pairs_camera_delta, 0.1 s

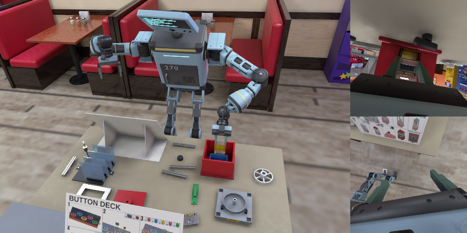R -401 -257 1638, 7 90 43, -98 14 -13, 110. L 256 171 1486, -17 91 -38, 97 9 -20, 44. Base. Camera 1074, -5 -81 -58

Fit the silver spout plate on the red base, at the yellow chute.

R: position x=+0 y=+0 z=+0 | L: position x=+2 y=+15 z=+12 grip=-10
